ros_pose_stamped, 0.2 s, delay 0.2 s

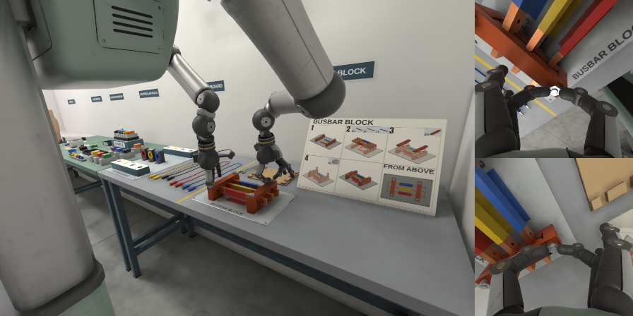R 525 -85 63, 13 -5 -99, 90 -42 14, 11, tips 0 -16 128, 23 79 145, 0 13 130, -23 79 145. L 385 97 62, 11 9 -99, -79 -60 -14, 11, tips 0 17 129, 23 -78 145, 0 -12 130, -23 -78 145. Base. Camera -135 -450 387, 75 60 -29, 61 -79 -7
right_pose: {position: {x: 0.5250, y: -0.0845, z: 0.0629}, orientation: {x: 0.841, y: 0.537, z: 0.040, w: 0.056}}
right_gripper: {position: 0.0112}
right_thumb: {thumb_x: 0.0000, thumb_y: -0.0164, thumb_z: 0.1284}
right_index: {index_x: 0.0230, index_y: 0.0786, index_z: 0.1451}
right_middle: {middle_x: 0.0000, middle_y: 0.0125, middle_z: 0.1302}
right_ring: {ring_x: -0.0230, ring_y: 0.0791, ring_z: 0.1445}
left_pose: {position: {x: 0.3846, y: 0.0965, z: 0.0617}, orientation: {x: -0.894, y: 0.442, z: -0.032, w: 0.064}}
left_gripper: {position: 0.0113}
left_thumb: {thumb_x: 0.0000, thumb_y: 0.0168, thumb_z: 0.1287}
left_index: {index_x: 0.0230, index_y: -0.0785, index_z: 0.1446}
left_middle: {middle_x: 0.0000, middle_y: -0.0123, middle_z: 0.1300}
left_ring: {ring_x: -0.0230, ring_y: -0.0775, ring_z: 0.1448}
base: {forward: 0.0000, left: 0.0000, turn_left: 0.000}

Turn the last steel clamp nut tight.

right_pose: {position: {x: 0.5242, y: -0.0859, z: 0.0614}, orientation: {x: 0.835, y: 0.545, z: 0.043, w: 0.060}}
right_gripper: {position: 0.0000}
right_thumb: {thumb_x: 0.0000, thumb_y: -0.0149, thumb_z: 0.1275}
right_index: {index_x: 0.0230, index_y: 0.0781, index_z: 0.1451}
right_middle: {middle_x: 0.0000, middle_y: 0.0080, middle_z: 0.1287}
right_ring: {ring_x: -0.0230, ring_y: 0.0785, ring_z: 0.1441}
left_pose: {position: {x: 0.3843, y: 0.0971, z: 0.0609}, orientation: {x: -0.897, y: 0.436, z: -0.033, w: 0.066}}
left_gripper: {position: 0.0000}
left_thumb: {thumb_x: 0.0000, thumb_y: 0.0153, thumb_z: 0.1277}
left_index: {index_x: 0.0230, index_y: -0.0775, index_z: 0.1446}
left_middle: {middle_x: 0.0000, middle_y: -0.0083, middle_z: 0.1285}
left_ring: {ring_x: -0.0230, ring_y: -0.0782, ring_z: 0.1448}
base: {forward: 0.0000, left: 0.0001, turn_left: 0.001}
